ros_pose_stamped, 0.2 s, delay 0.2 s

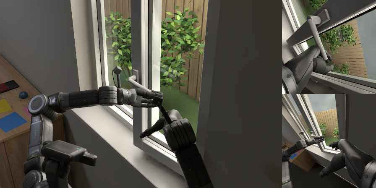R 320 -56 1516, -16 75 -64, 97 24 4, 96, tips 15 -12 123, 21 106 124, 4 106 125, -13 107 122, -28 104 102. L 556 200 1399, 74 -67 -5, -55 -65 52, 14, tips 15 -33 125, 21 -61 125, 4 -61 125, -12 -62 122, -27 -64 110. Camera -321 -817 2286, 51 66 -55, 79 -61 -1
right_pose: {position: {x: 0.3202, y: -0.0557, z: 1.5164}, orientation: {x: -0.554, y: -0.718, z: -0.274, w: 0.321}}
right_gripper: {position: 0.0960}
right_thumb: {thumb_x: 0.0149, thumb_y: -0.0120, thumb_z: 0.1231}
right_index: {index_x: 0.0211, index_y: 0.1056, index_z: 0.1242}
right_middle: {middle_x: 0.0039, middle_y: 0.1063, middle_z: 0.1253}
right_ring: {ring_x: -0.0126, ring_y: 0.1067, ring_z: 0.1216}
right_little: {little_x: -0.0281, little_y: 0.1043, little_z: 0.1022}
left_pose: {position: {x: 0.5560, y: 0.1997, z: 1.3994}, orientation: {x: 0.722, y: -0.069, z: 0.549, w: 0.414}}
left_gripper: {position: 0.0136}
left_thumb: {thumb_x: 0.0154, thumb_y: -0.0326, thumb_z: 0.1248}
left_index: {index_x: 0.0215, index_y: -0.0612, index_z: 0.1253}
left_middle: {middle_x: 0.0041, middle_y: -0.0611, middle_z: 0.1251}
left_ring: {ring_x: -0.0125, ring_y: -0.0617, ring_z: 0.1218}
left_little: {little_x: -0.0272, little_y: -0.0639, little_z: 0.1095}

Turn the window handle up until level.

right_pose: {position: {x: 0.3207, y: -0.0565, z: 1.5163}, orientation: {x: -0.554, y: -0.717, z: -0.275, w: 0.321}}
left_pose: {position: {x: 0.5851, y: 0.2046, z: 1.4135}, orientation: {x: 0.704, y: -0.072, z: 0.521, w: 0.477}}
left_gripper: {position: 0.0130}
left_thumb: {thumb_x: 0.0154, thumb_y: -0.0325, thumb_z: 0.1249}
left_index: {index_x: 0.0217, index_y: -0.0599, index_z: 0.1250}
left_middle: {middle_x: 0.0041, middle_y: -0.0609, middle_z: 0.1257}
left_ring: {ring_x: -0.0125, ring_y: -0.0620, ring_z: 0.1219}
left_little: {little_x: -0.0271, little_y: -0.0639, little_z: 0.1095}
